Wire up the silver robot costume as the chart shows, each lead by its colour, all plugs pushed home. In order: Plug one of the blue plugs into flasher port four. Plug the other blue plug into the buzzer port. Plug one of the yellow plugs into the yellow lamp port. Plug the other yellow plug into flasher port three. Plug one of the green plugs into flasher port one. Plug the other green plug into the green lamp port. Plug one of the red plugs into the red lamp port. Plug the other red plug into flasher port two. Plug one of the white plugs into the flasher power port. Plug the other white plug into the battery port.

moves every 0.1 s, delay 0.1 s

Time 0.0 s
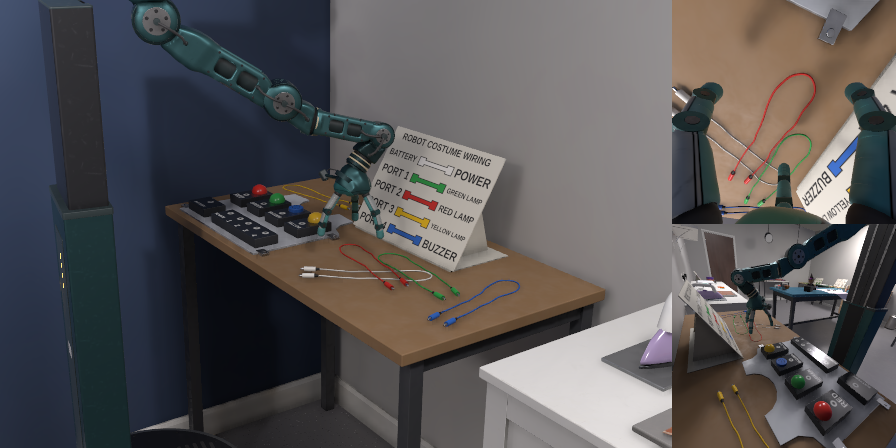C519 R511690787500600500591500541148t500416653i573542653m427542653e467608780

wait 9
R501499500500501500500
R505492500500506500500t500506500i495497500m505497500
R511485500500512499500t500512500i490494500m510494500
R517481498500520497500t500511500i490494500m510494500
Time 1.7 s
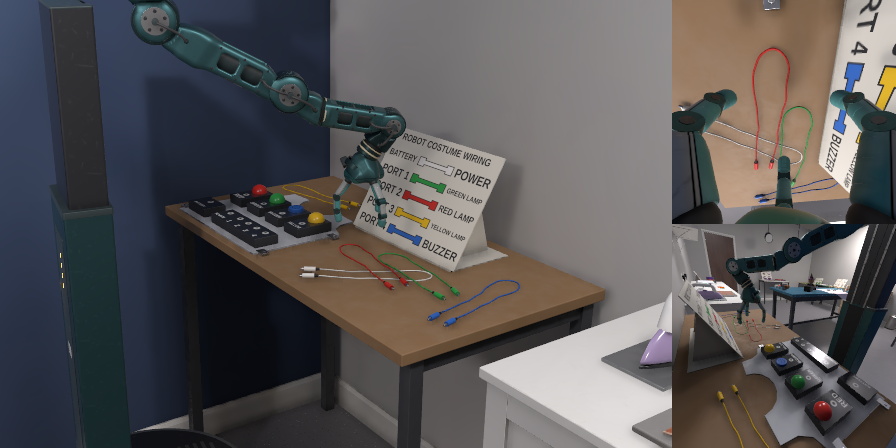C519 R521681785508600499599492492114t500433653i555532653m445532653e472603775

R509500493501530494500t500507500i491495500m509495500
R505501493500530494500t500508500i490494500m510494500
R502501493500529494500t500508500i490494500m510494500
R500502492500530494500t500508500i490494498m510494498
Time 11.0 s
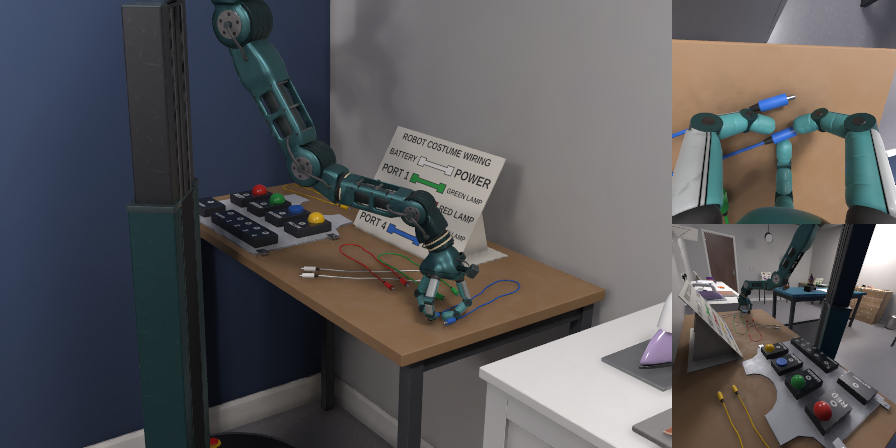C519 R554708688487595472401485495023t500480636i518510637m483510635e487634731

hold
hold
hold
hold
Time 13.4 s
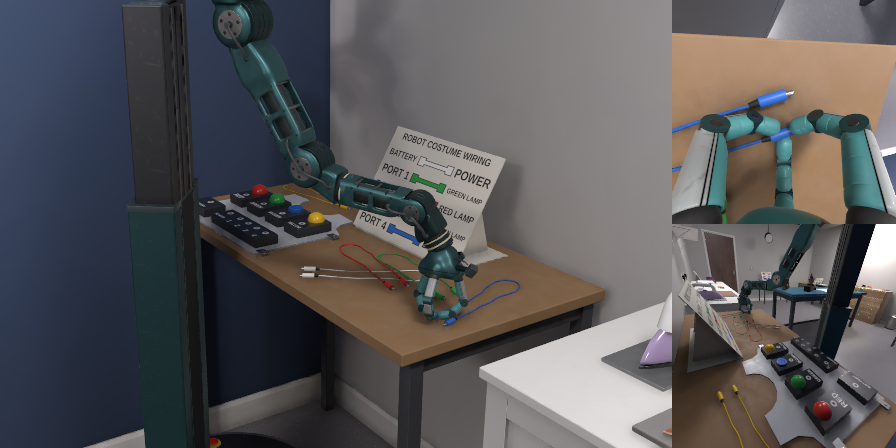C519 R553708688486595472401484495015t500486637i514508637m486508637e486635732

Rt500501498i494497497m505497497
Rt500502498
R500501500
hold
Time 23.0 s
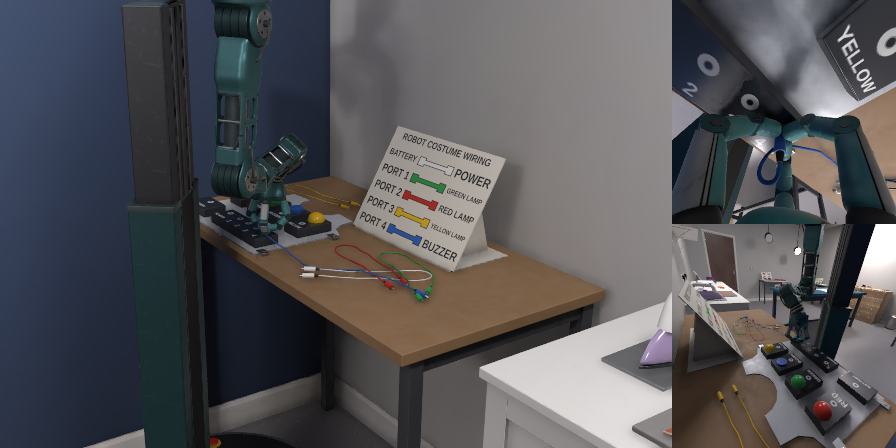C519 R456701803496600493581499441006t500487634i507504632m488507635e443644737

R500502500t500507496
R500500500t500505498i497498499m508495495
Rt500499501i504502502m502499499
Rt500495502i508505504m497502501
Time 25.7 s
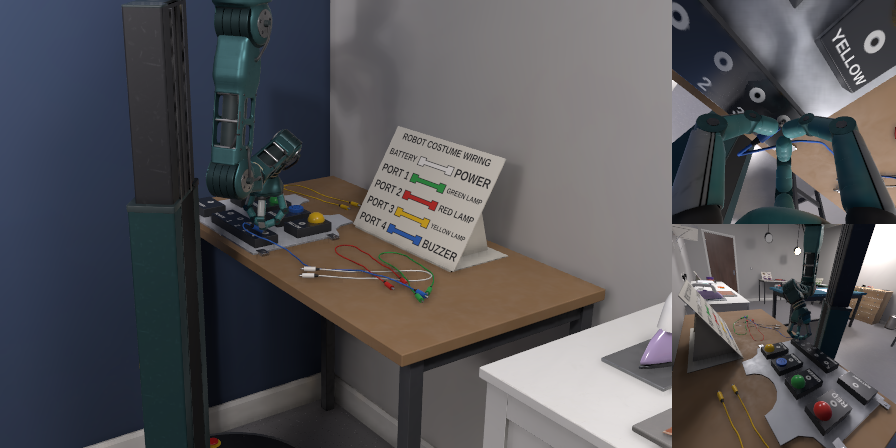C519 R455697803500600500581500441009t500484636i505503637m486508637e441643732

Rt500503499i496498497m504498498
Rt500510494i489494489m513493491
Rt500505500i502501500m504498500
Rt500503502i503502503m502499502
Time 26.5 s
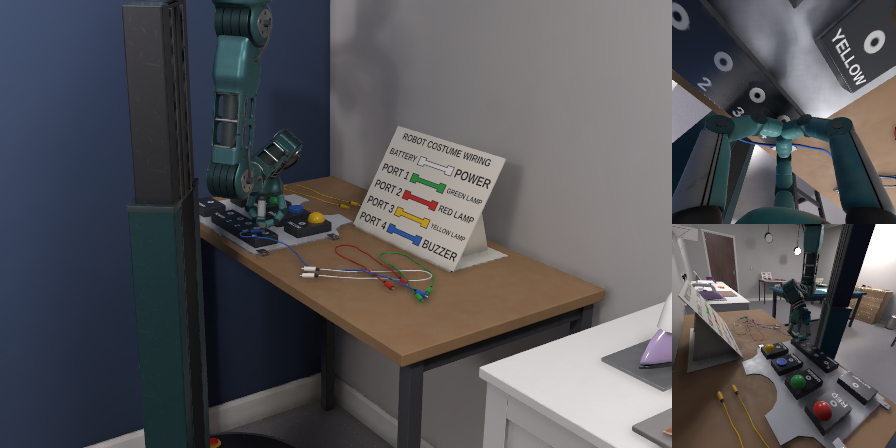C519 R455697803500600500581500441000t500490638i505503637m491505638e441643733

Rt500503497i496498497m504498497
Rt500504497m504498497
Ri496498497
R500496500t500502498i498499498m503498497
R500488500t500496498i505503499m497501498
R500479500t500489500i511507499m492505499
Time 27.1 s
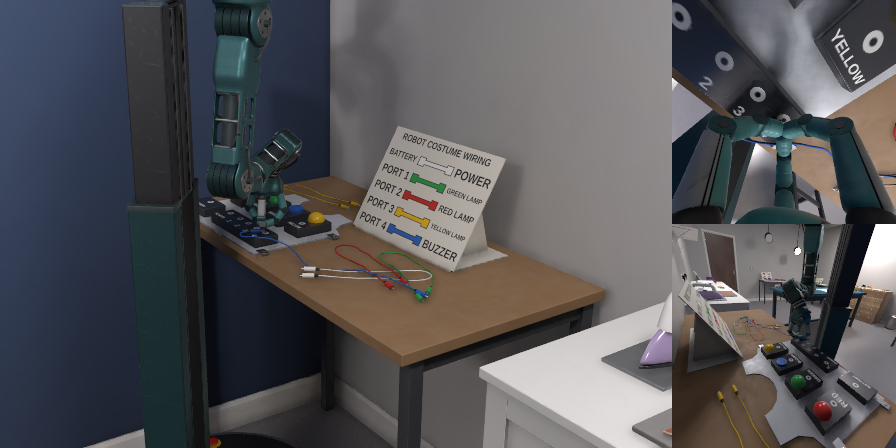C519 R454695802500600500581500441001t500490637i506503636m492505637e441643733

R500470500t500488501i513507500m490506500
R500469500t500492500
R500474500m496502500
R500482500t500500499i501501500
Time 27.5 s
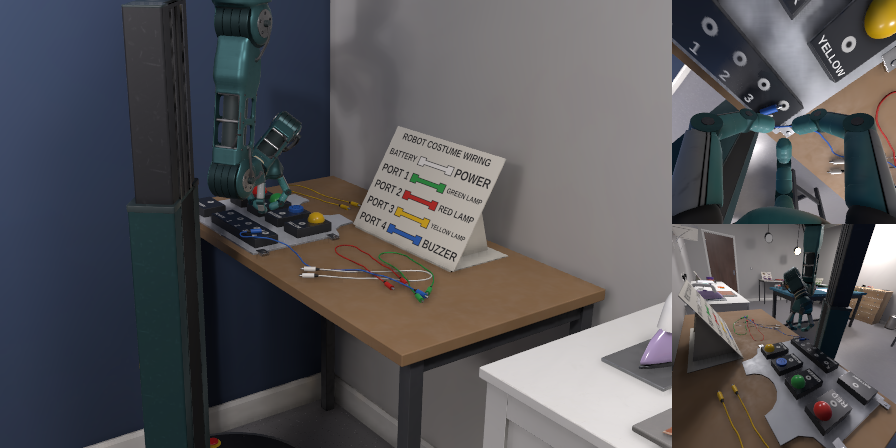C519 R454684802500600500581500441024t500479637i517510636m483510637e442643734

R500488501
R500493500t500501500
R500497500
R500499500
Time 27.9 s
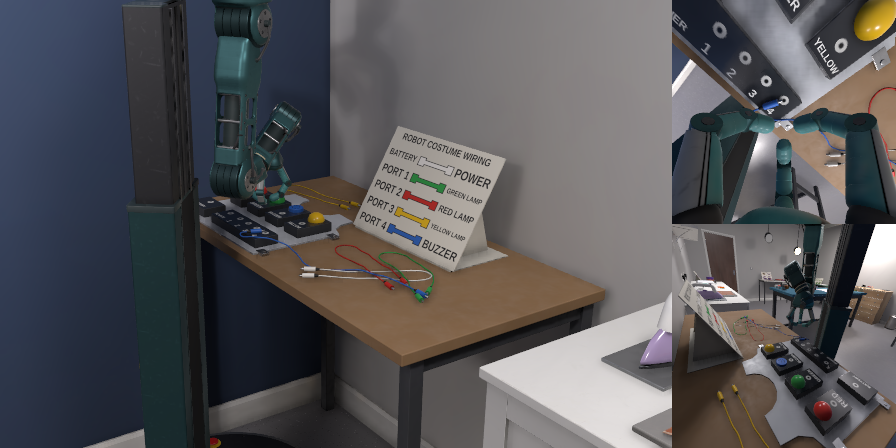C519 R454679803500600500581500441025t500479637i518510636m482510636e443644736

hold
hold
R502500498501494497500
R503500496502488493500
R505500493504481489500
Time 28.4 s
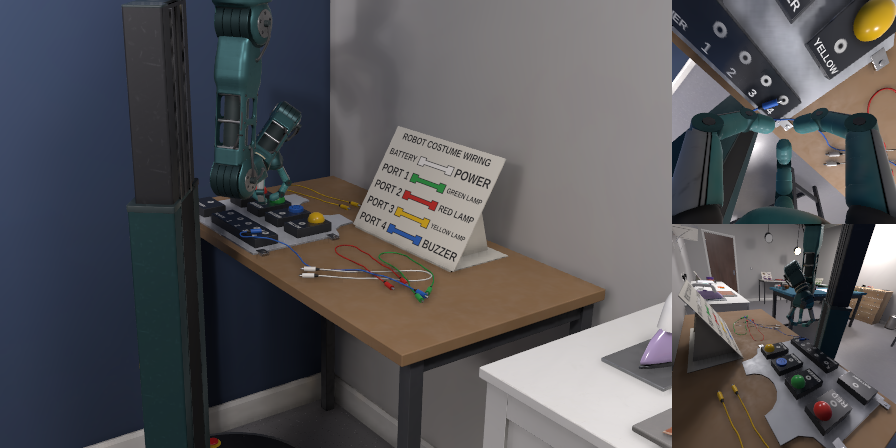C519 R455679802501600500582499443025t500480637i518510636m482510636e443644736

R506500491504476486500
R507500490505474485500
R508500490504474485500
R509500490504473485500
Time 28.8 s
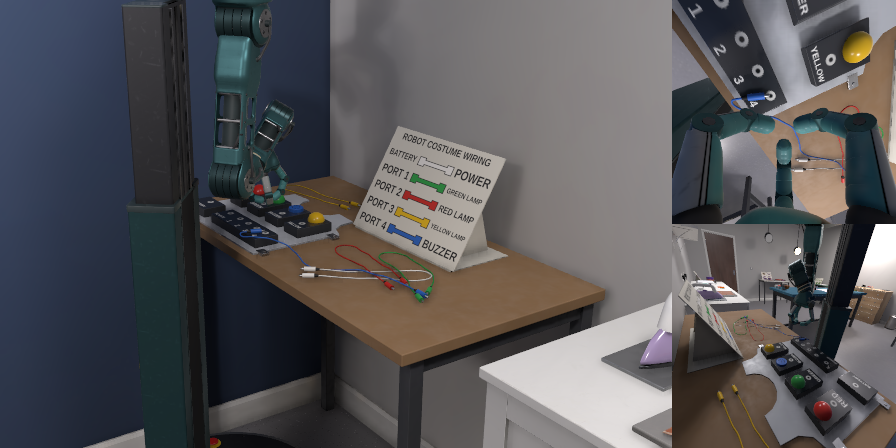C519 R458679799518598510595485472025t500480637i518510636m482510636e442643731

R509500491503473485500
R509501491503473485500
R509501492502473486500
R509500492501472486500
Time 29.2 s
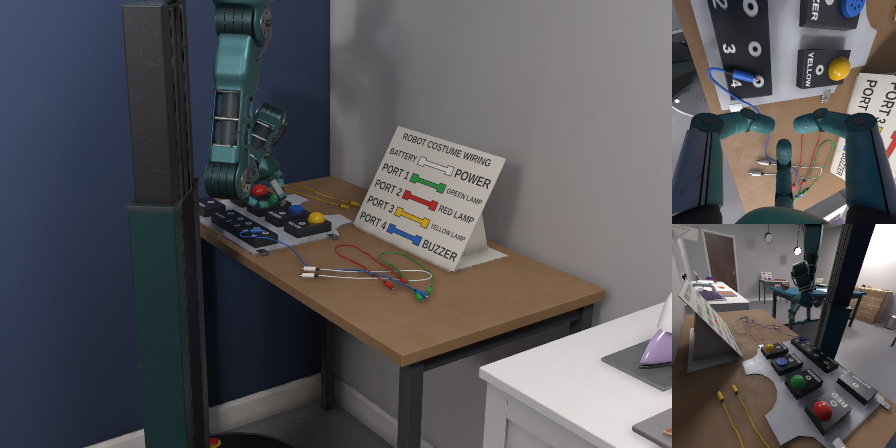C519 R462679796532591525593465508025t500480637i518510636m482510636e441640723

R509500493501472486500
R509501493500472486500
R510501494498472486500
R510500496497472487500
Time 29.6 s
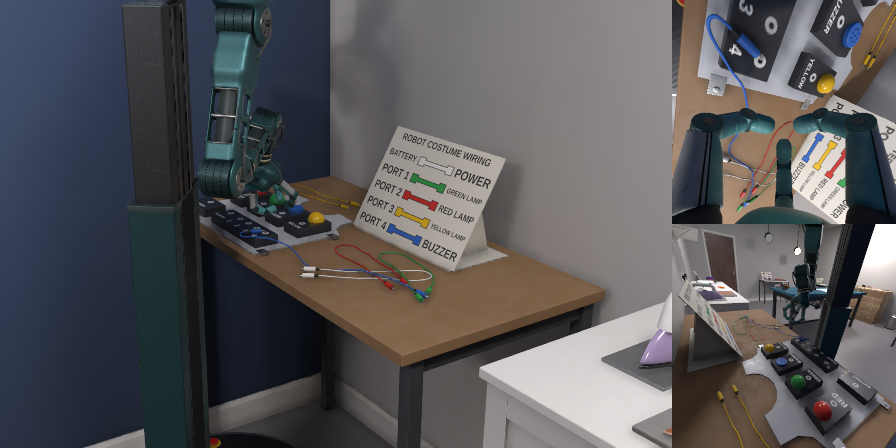C519 R466679793536583542570446546025t500480637i518510636m482510636e438637715

R509500497496472487500
R509500498495472487500
R509500499494472487500
R510500500492473488500
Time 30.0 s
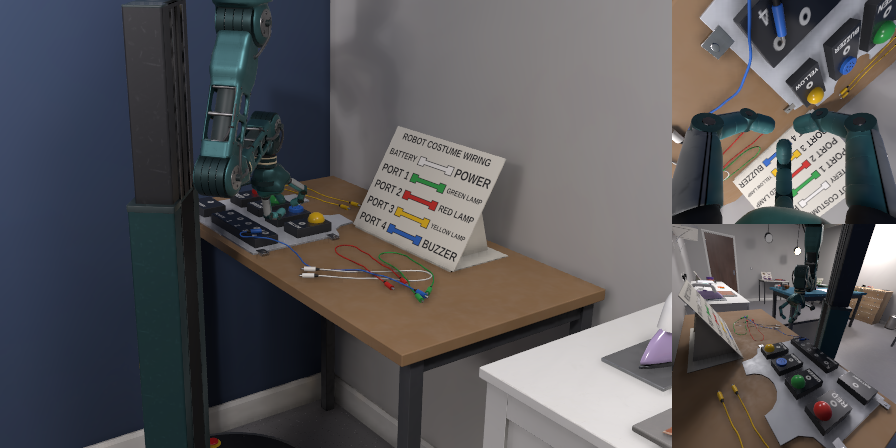C519 R470679792533580551539439569025t500480637i518510636m482510636e437636714

R511500500491473488500
R511500501490473488500
R511500502490473489500
R511499503489473489500
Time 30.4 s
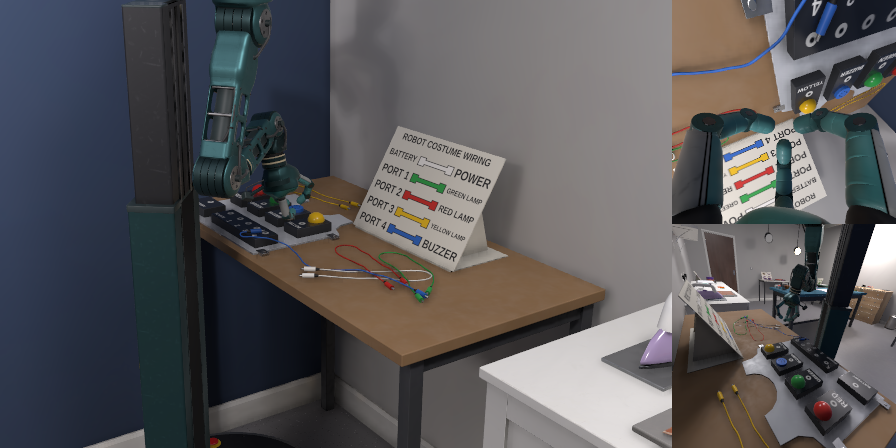C519 R474679792526581553498446584025t500480637i518510636m482510636e437637715

R511499503488474489500
R511499504488474489500
R511499504488474490500
R511498504487474490500
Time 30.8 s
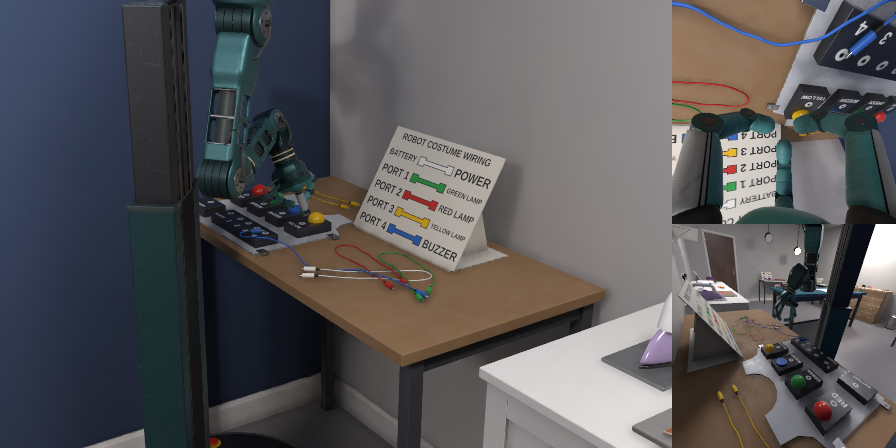C519 R479679793519586548457463583025t500480637i518510636m482510636e438639720

R510498505486474489500
R510498506486474489500
R511498506487474490500
R511498506487474490500
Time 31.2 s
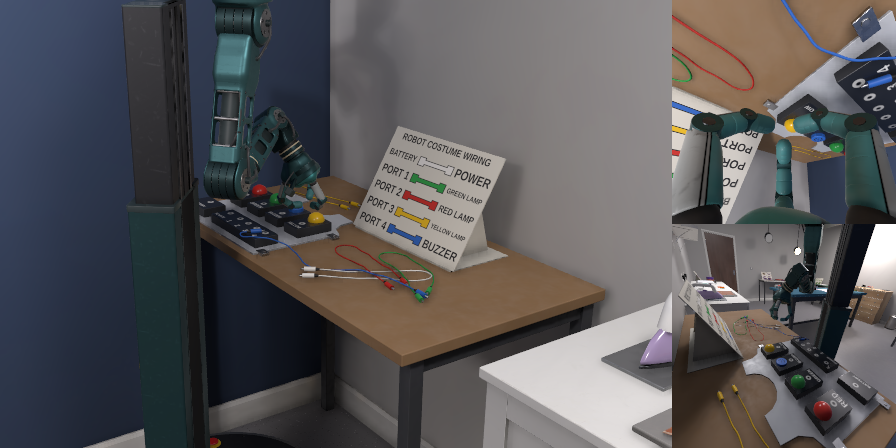C519 R483678795516592537425487565025t500480637i518510636m482510636e441641724

R511499505486474490500
R510499506485475489500
R510500506485475489500
R510501506486475489500
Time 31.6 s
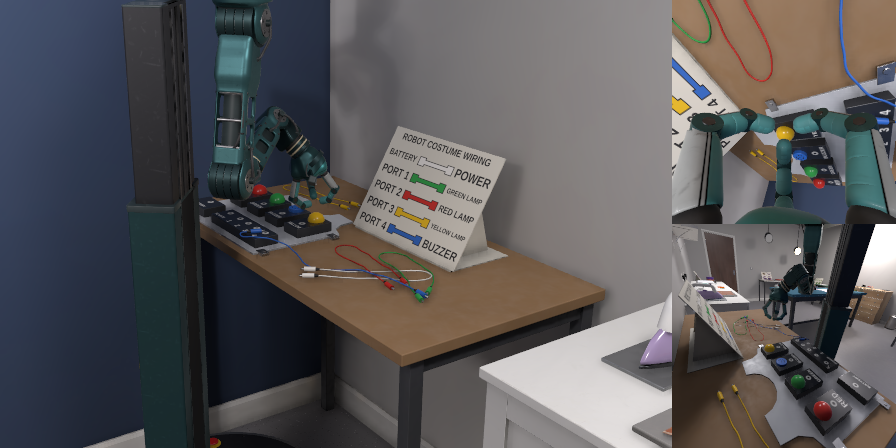C519 R488678797518596523406509532025t500480637i518510636m482510636e443642728

R511501506486475490500
R509501506486476491500
R508501506488479491500
R505501504492486494500
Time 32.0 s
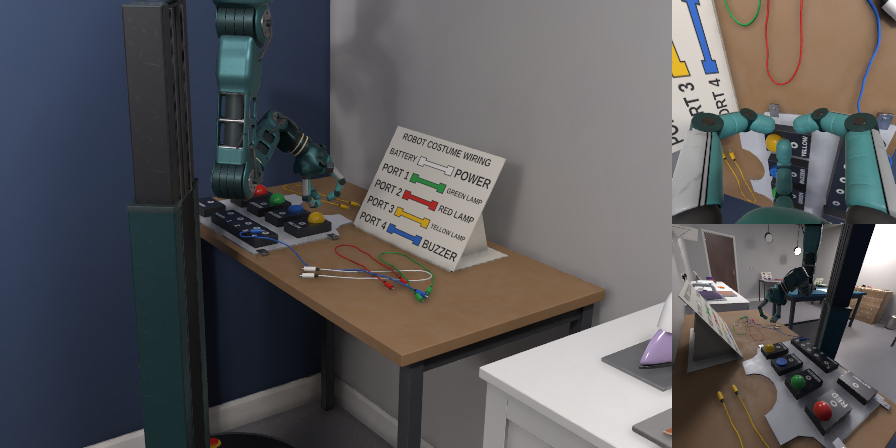C519 R492678799525596511404526493025t500480637i518510636m482510636e444643730

R503501501496493497500
R501500500
hold
hold
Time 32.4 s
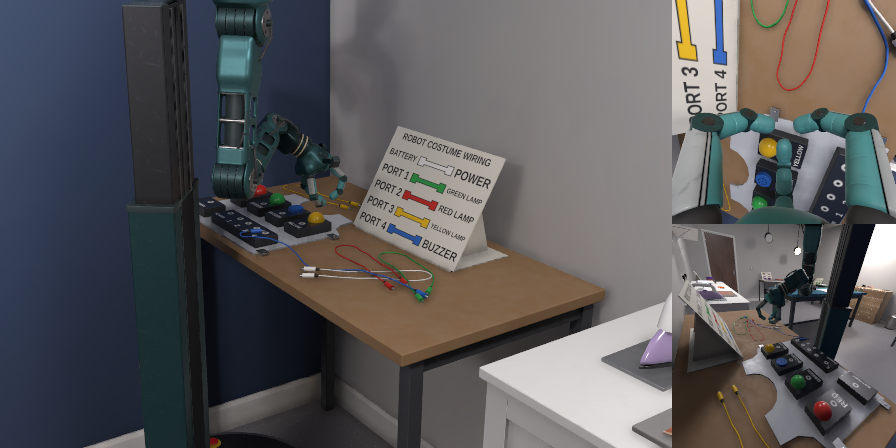C519 R494679800530595507408531478025t500480637i518510636m482510636e444643730

hold
B497500500
B486500500
B472500500
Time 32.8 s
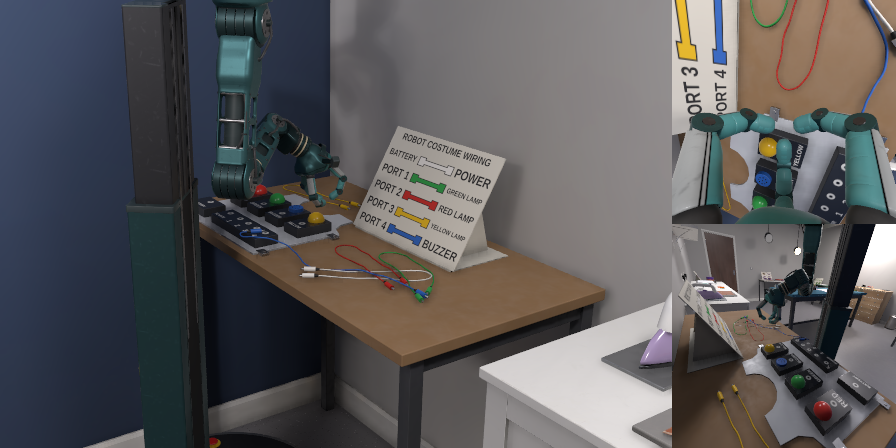C519 R493679800530595507407531478025t500480637i518510636m482510636e444643730

B458500500
B447500500
B440500500
B438500501
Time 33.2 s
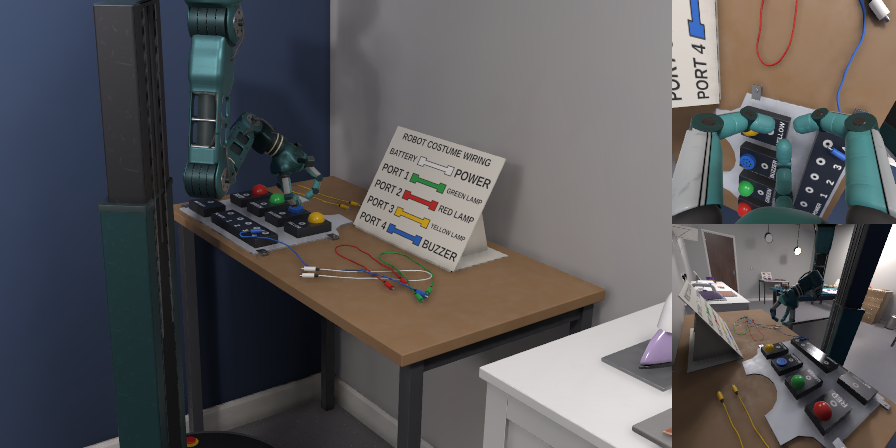C519 R475679802530595507407530478025t500480637i518510636m482510636e428643731

B441500501
B447500501
B457500500
B469500500
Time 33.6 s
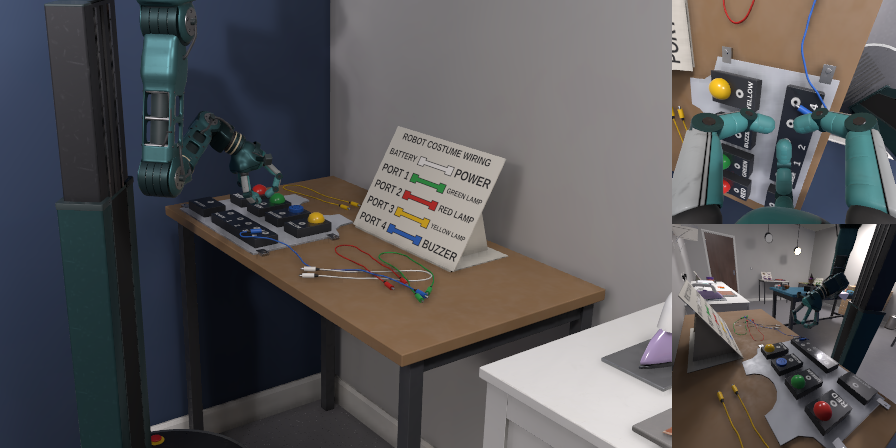C519 R450678804530595507408531478025t500480637i518510636m482510636e403643733

B484500500
hold
hold
hold
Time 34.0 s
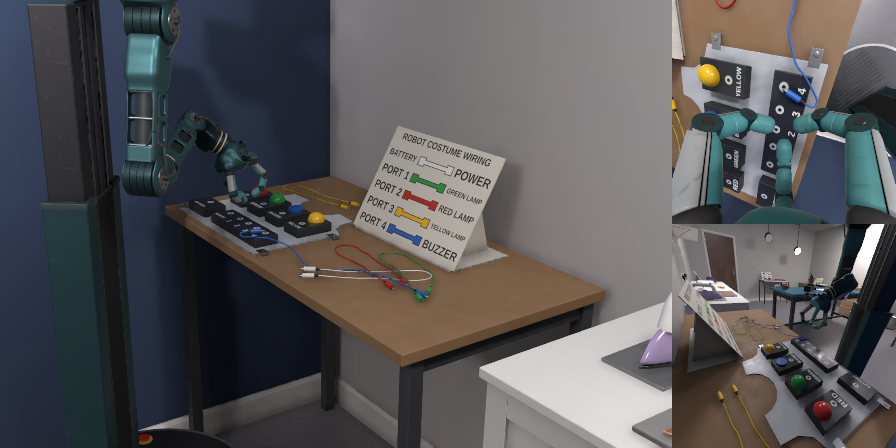C519 R444679805530595507408531478025t500480637i518510636m482510636e395643734

hold
hold
hold
hold
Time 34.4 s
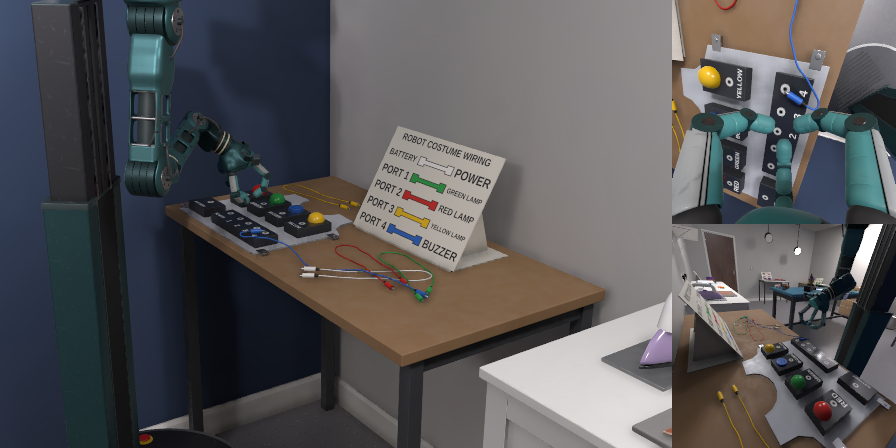C519 R444679805530595507407531478025t500480637i518510636m482510636e395643734

hold
hold
hold
R500502499
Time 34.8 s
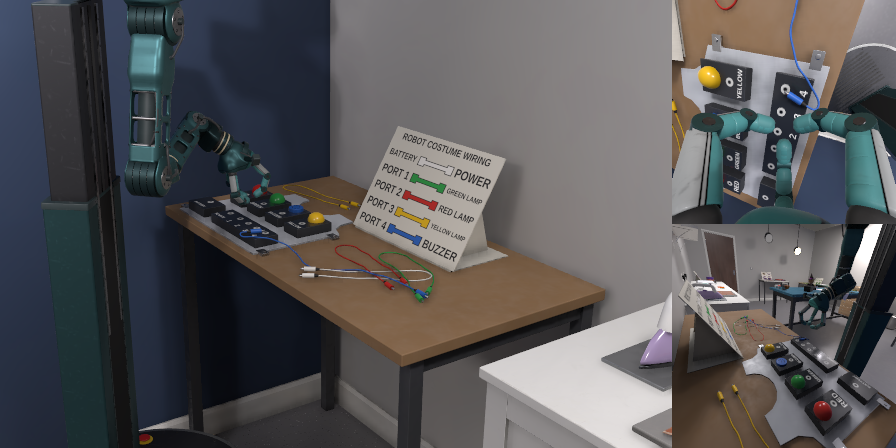C519 R445679805530595507407531478025t500480637i518510636m482510636e395643734

R505510496
R511521492
R512537492500499500500
R508547495
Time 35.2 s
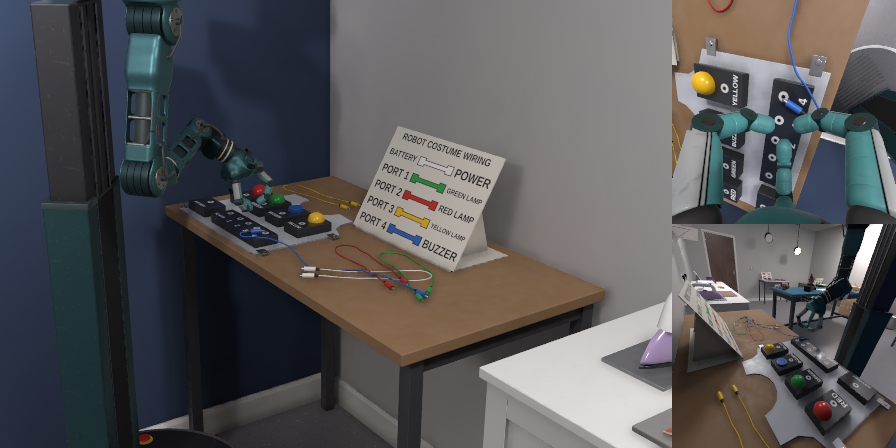C519 R448685802530595507407531478025t500480637i518510636m482510636e393642733

R504537497
R501519499501500499500
R500506500
hold
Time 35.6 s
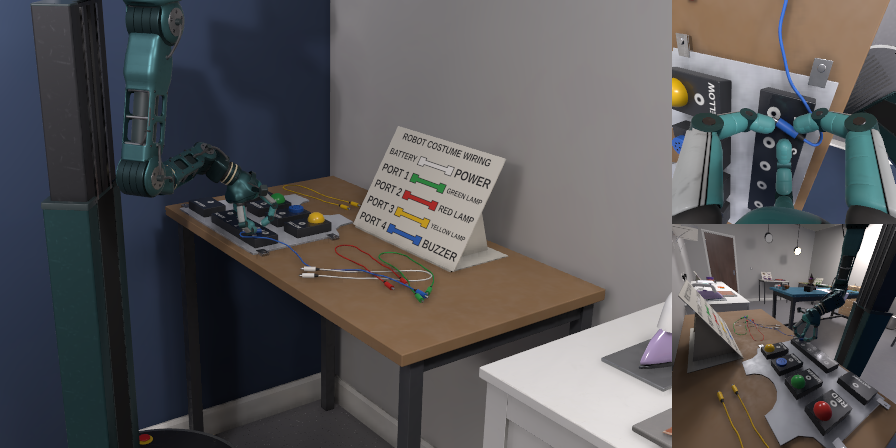C519 R449698801530595507408531477025t500480637i518510636m482510636e391642732

R500500500
hold
hold
R500501502
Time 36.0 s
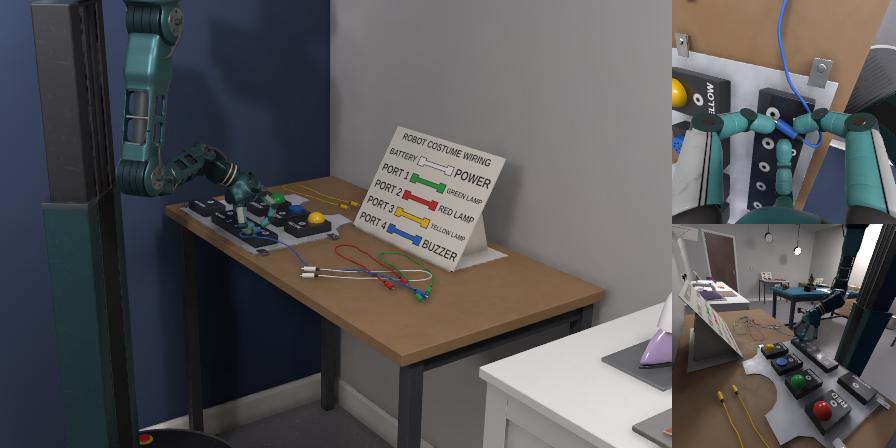C519 R449698801530595508408531477025t500480637i518510636m482510636e391642732

R500502502
R501503502
R501503501
R500503500
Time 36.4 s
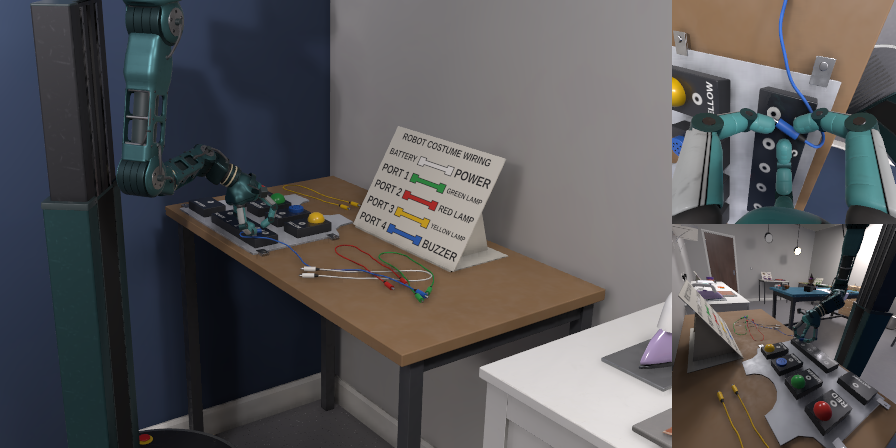C519 R449699802530595508408531477025t500480637i518510636m482510636e392642733

R500503500
R500503500
R500503500
R500503500
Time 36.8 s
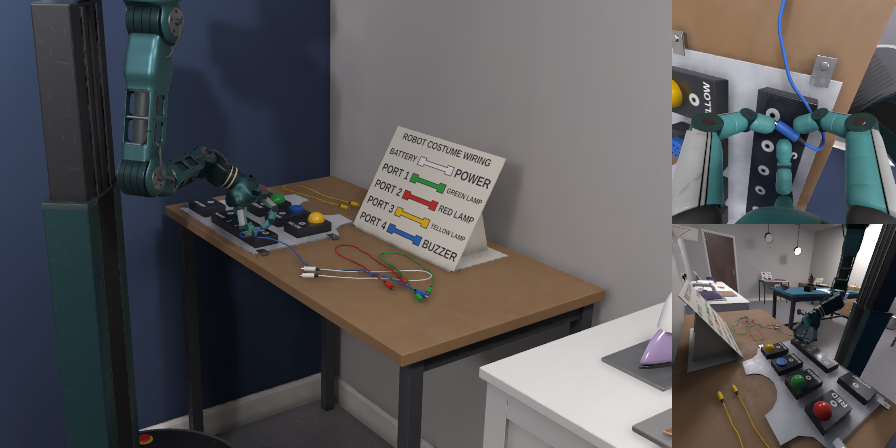C519 R449700802530595508408531477024t500480637i518510636m482510636e392642733

R500500500
Ri500500501m500500501
hold
hold
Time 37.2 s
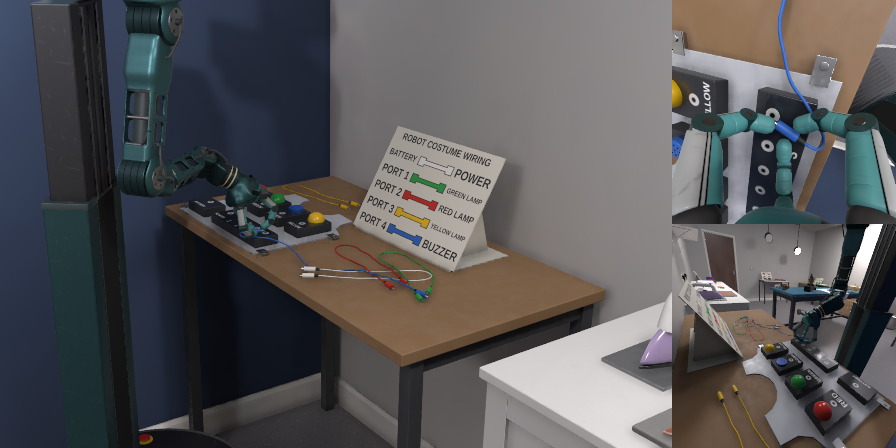C519 R449700802530595508408531477024t500480637i518510636m482510636e392642733

hold
hold
hold
hold
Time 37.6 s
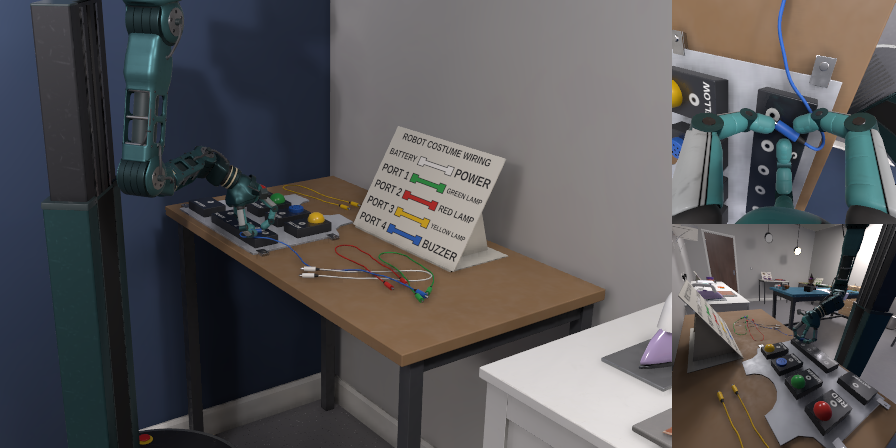C519 R449700802530595508408531477024t500480637i518510636m482510637e392642733

hold
R499501500500501501500
R498502500
hold
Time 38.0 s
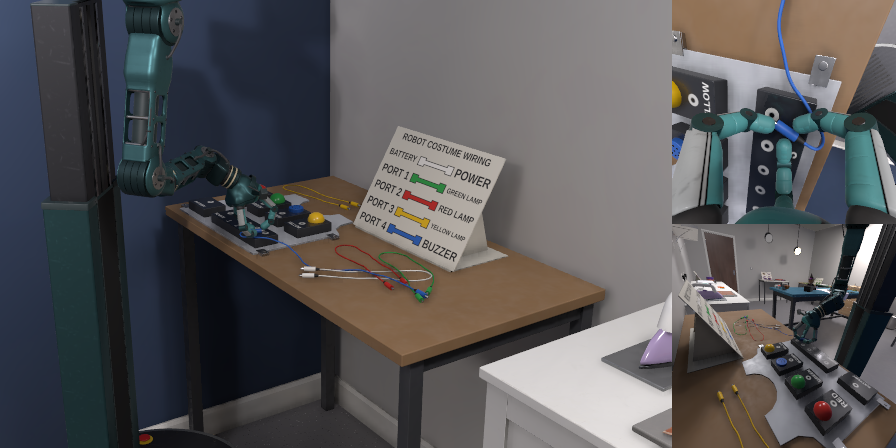C519 R449700802530595507407530478024t500480637i517510636m483510637e392642733

hold
hold
hold
Rm499501500
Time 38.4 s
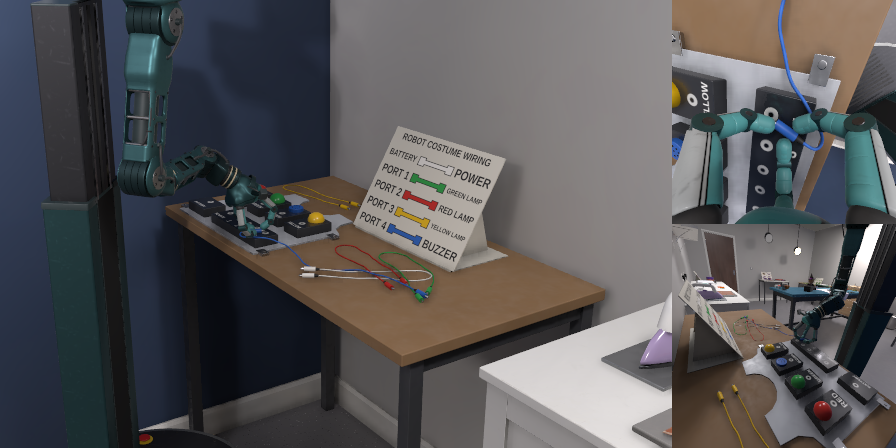C519 R449700802530595507407530478023t500480637i517510636m483510636e392642733

Rt500505500i496498500m504498500
hold
Rt500499500i496498500m504498500
Rt500497500i496497500m504498500
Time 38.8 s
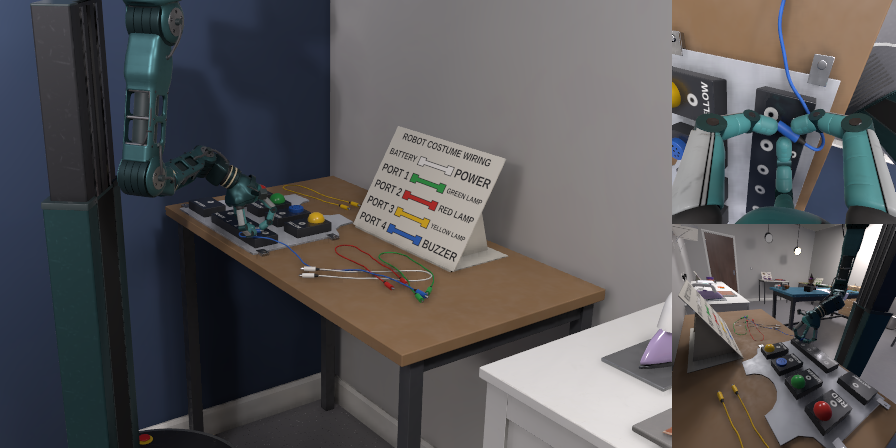C519 R449700802530595507407530478017t500483636i515509637m486508636e392642733

Ri496497500m504498500
Ri496497500m501500500
Rt500502499i498499498m502499498
Rt500505498i495497496m505497496
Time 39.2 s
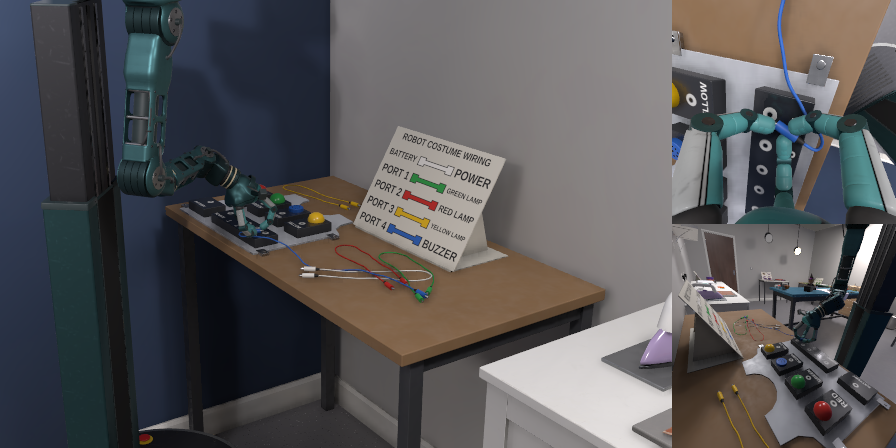C519 R449700802529595507407530478016t500480636i512507637m488507637e392642733

hold
hold
hold
hold
R507493507498497503500
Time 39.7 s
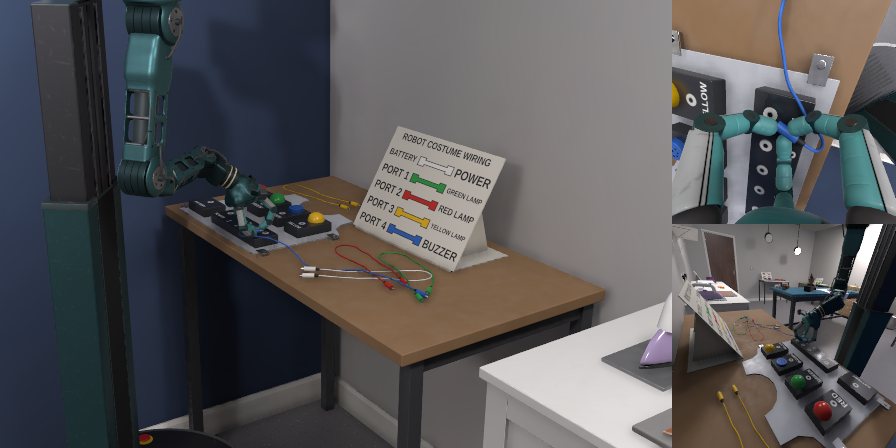C519 R449700802530595507407530478013t500483635i512507636m488507636e392642733

R515484514496495507500t500503499m505497497
R522479521493490513500i495497497
R524479523490486518500
R524484522490483520500
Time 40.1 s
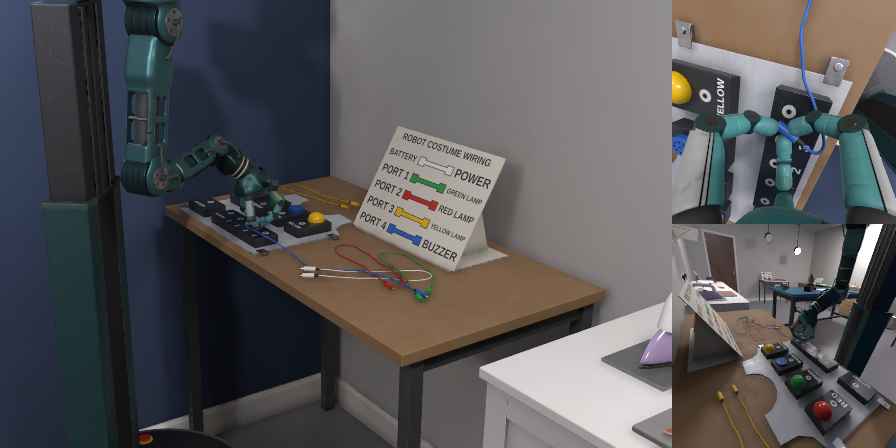C519 R453695807519598503407519469013t500483635i512507636m488507636e393644742

R522492519492483520500
R518502514495487516500
R513509511497491511500
R507511507498495506500
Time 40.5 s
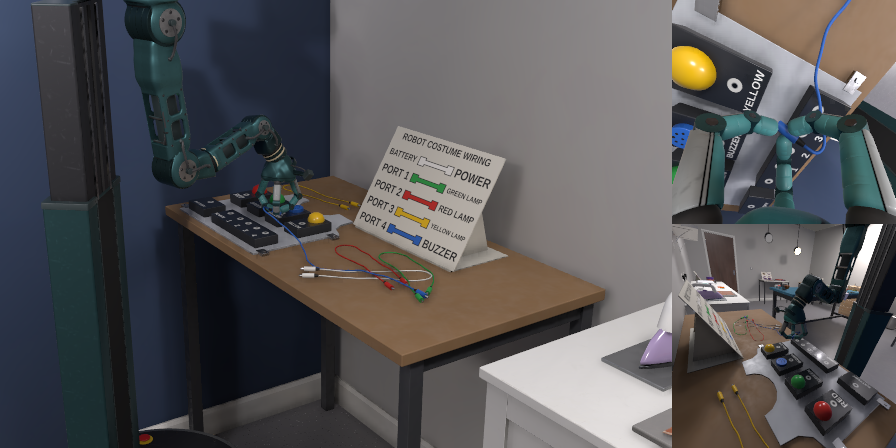C519 R462692815492599493415490449013t500484635i512507636m488507636e407644762

R504509504
R501507501500500501500
hold
hold
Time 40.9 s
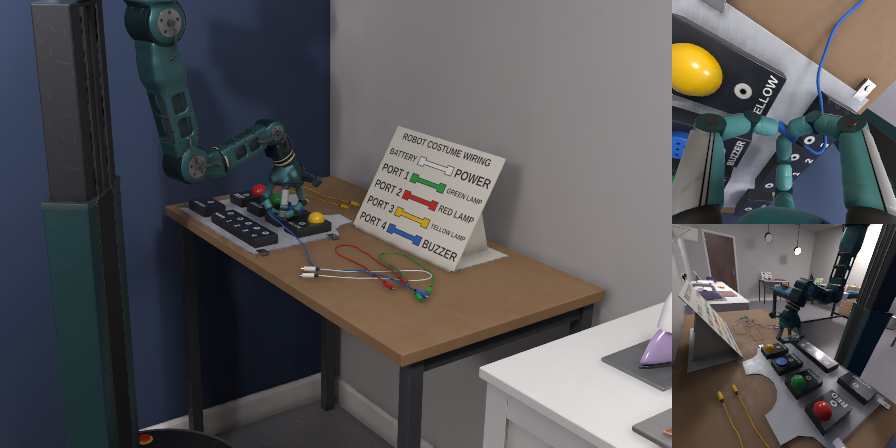C519 R464696817486599490418483445013t500484635i512507636m488507636e411644766

hold
R500505500501500499500t500504498i492495495m508495495
R501510501501499499500t500506497i490494493m510494493
R502512502
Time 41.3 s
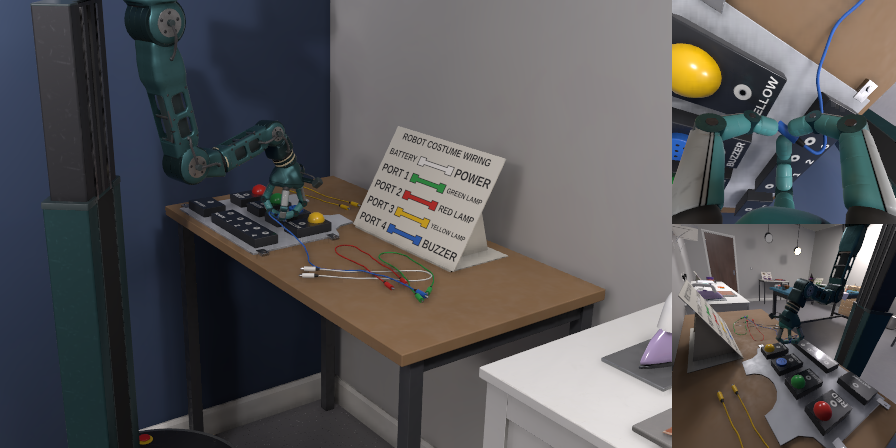C519 R464697817487599491418484445013t500484635i512507636m488507636e411644765

R504510503500500499500t500506496
R506505504
R508501506501500499500
R509497507502500497500t500504497
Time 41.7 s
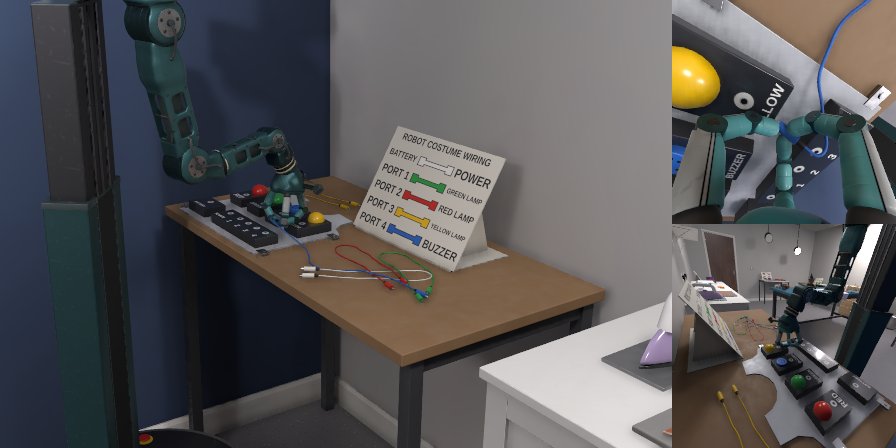C519 R465701817487599491418484445011t500485635i512507636m489507636e412643766

R510496507503500495500
R510496507505500493500t500502500i488493492m512493492
R510495507506500492500i488493492
R507497505
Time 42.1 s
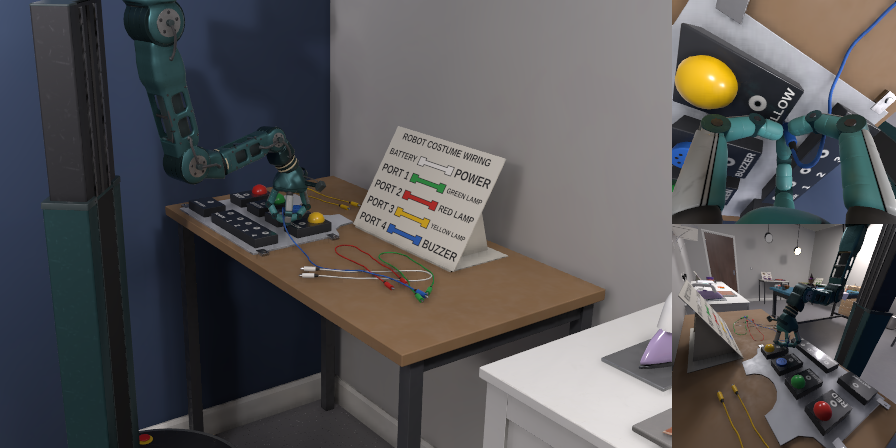C519 R468699820493600495417491444009t500490632i512507637m488507637e412644766

Rt500503499i487493491
Rm513492491
R502501501500500500500
hold
